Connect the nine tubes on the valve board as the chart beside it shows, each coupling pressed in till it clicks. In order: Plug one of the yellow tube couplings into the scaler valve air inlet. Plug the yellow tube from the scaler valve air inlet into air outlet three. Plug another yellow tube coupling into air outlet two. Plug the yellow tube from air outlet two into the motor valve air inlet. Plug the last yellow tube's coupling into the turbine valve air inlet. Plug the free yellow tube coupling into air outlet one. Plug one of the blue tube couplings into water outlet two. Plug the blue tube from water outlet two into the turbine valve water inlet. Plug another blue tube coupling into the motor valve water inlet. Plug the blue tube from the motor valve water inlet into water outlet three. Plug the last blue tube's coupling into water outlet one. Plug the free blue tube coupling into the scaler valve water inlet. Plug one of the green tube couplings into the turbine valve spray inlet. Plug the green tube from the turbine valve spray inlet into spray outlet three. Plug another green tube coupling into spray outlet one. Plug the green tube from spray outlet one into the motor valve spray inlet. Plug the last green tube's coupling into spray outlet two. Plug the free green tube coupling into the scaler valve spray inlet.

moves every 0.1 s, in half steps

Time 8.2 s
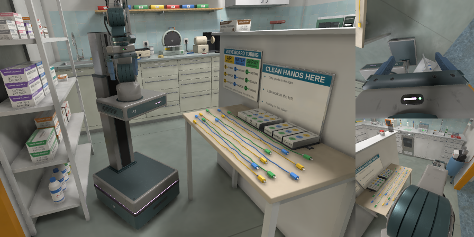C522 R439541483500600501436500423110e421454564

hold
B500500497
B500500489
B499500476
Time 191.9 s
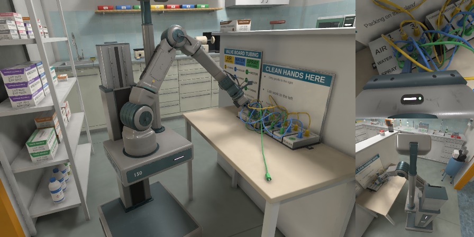C522 R596605522565576494492499400014e493504507

R500520497
R500526500
R500530500
R500532500
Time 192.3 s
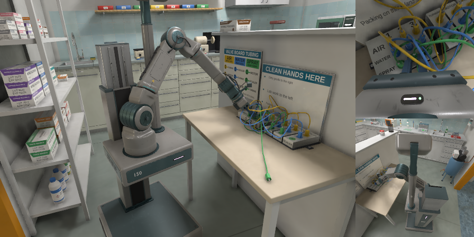C522 R596608521567574494492499400014e493506511

R500530500
hold
R500510500
R500500500
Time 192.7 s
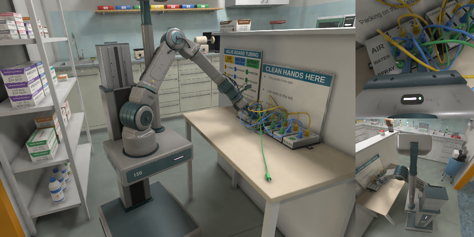C522 R596609521567574494492499400014e493507512

R500498500
hold
hold
R500498500500500500510
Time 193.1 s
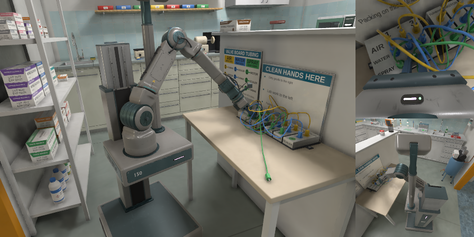C522 R596609521566575494492499400014e494506510

hold
hold
hold
R490490500
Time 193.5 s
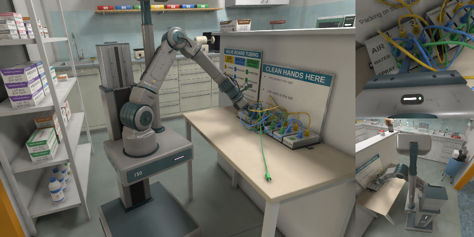C522 R596608521566575494492499400024e494506510

R476474501501498502500
R458452504501498504500
R442436506502496506500
R429432508500490510500
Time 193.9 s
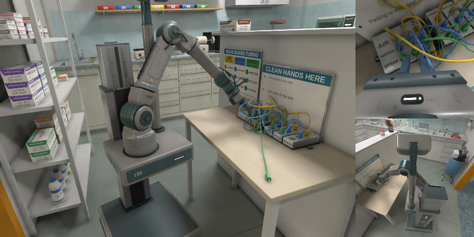C522 R588600522564577496494499400024e487498501

R421436504500484517500
R427452492498478524500
R437470472494472532500
R455486449490466537500
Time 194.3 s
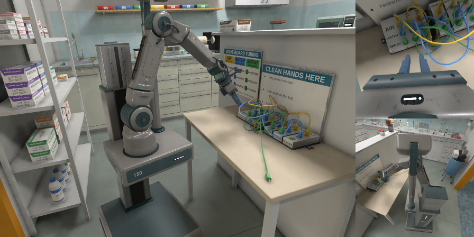C522 R575590521554584502507498400024e480489483

R472496426487464540500
R488502410485462541500
R495506399485462541500
R496506391484464539500
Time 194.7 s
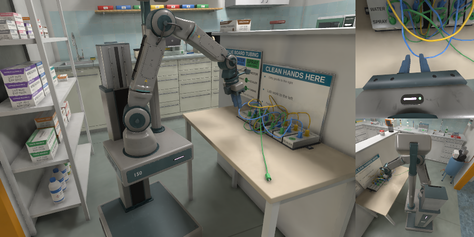C522 R569589505527596504533494406024e484489472

R497506388481464539500e543516478
R498508390481464539500e550520483
R499510388480464537500
R499514384476464535500
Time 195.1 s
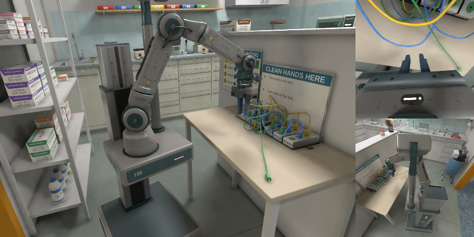C522 R569590479497600493561496421024e493493468

R501520380471464531500
R504528378467464527500
R504532375465464523500
R505536372464464522500
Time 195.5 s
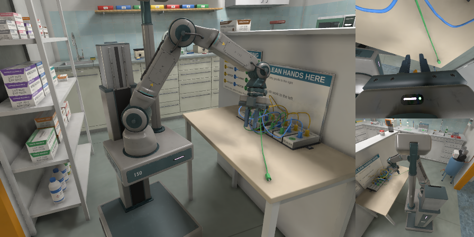C522 R569595454481593469581496441024e503499464

R507536372463464520500
R508538377462462519500
R509538384462462519500
R508536400465466516500
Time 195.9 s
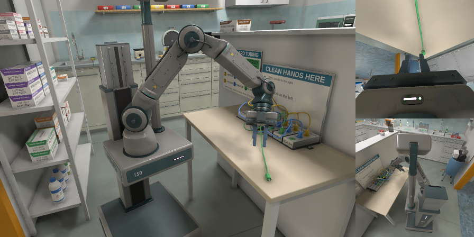C522 R571603427480578441594497466024e512505463

R510534423470472513500
R506528451477478509500
R504522475485484504500
R503512490493490500500
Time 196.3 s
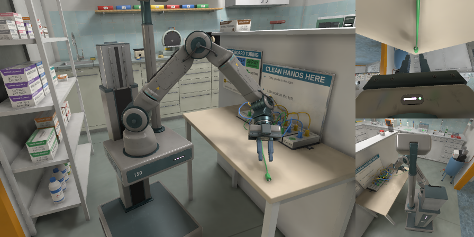C522 R572609415486566426598500482024e517510464

R502506499497496500500
hold
hold
hold
hold
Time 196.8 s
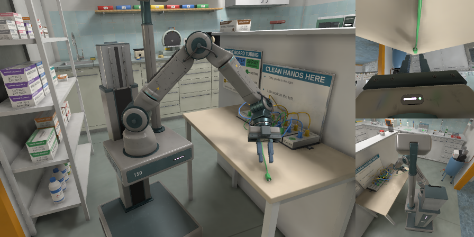C522 R572610415487565425599500483024e517510464

R498508487
R498516474
R497522465498500501500
R495524464
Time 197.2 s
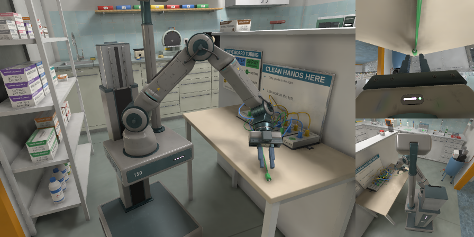C522 R572613410487564424599500483024e519512463

R493522468
R495520476
R498512487
R498508491
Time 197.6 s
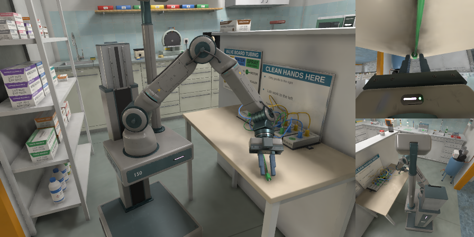C522 R571617405487564424599500483024e521514461

hold
hold
R500500500500502500476
hold
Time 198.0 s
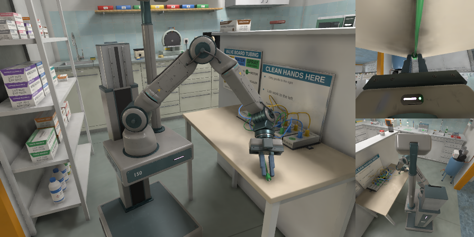C522 R571617405486564424598500483016e521514460

hold
hold
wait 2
R501484502508502497500
R501468504514506495500
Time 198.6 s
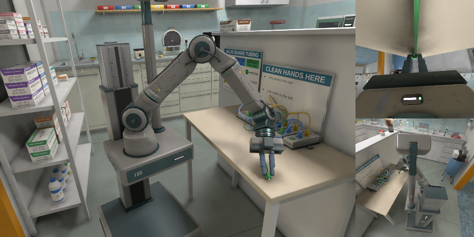C522 R571615405486567427598500481016e520513460

R504458512522510493500
R509460523530512490500
R517464532538516487500
R523468541542518483500
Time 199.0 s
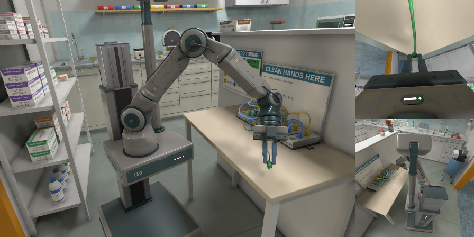C522 R574607411486582445596497471016e513507454

R529474549547518483500
R529476553547518483500
R532476553547520483500
R533478555547520480500
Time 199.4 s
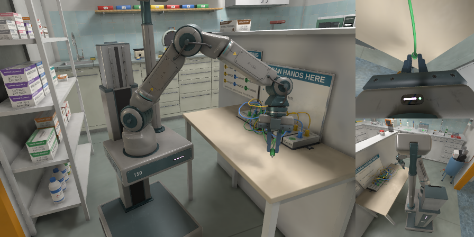C522 R580602422492597477590498457016e508504447

R538480554546520478500
R543484558545520477500
R550490560544520472500
R555494561543520471500
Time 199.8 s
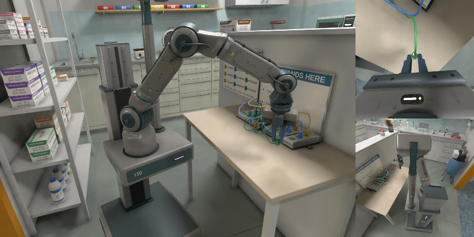C522 R590599434509599509583498444016e505504440

R558494562542520469500e497506475
R561496562540520470500
R560496560536518471500
R559500556533516473500
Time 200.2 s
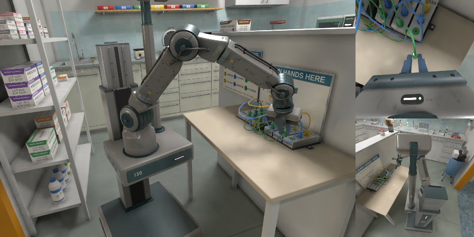C522 R602598447532589532574498432016e505506435

R558508554528514477500
R555514551523512481500
R549516546516510485500
R540516537510506490500
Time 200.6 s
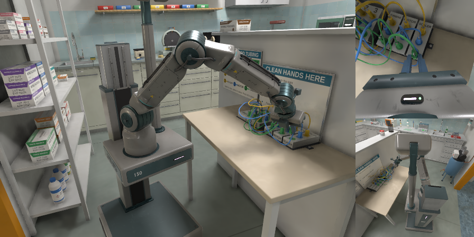C522 R613600457545579542568500427016e509511430

R529512529507504492500
R519508518504502495500
R509504508
hold
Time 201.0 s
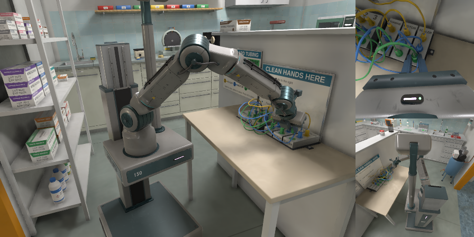C522 R617602461548577543567500426016e512514430

R500500500
hold
hold
hold
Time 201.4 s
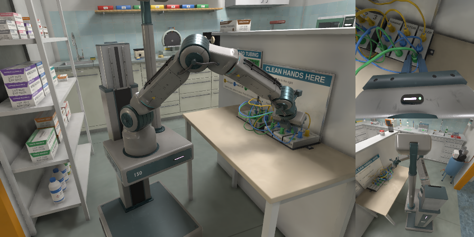C522 R617602461548577543567500426016e512514430

hold
hold
R500502500
R500510500501500502500
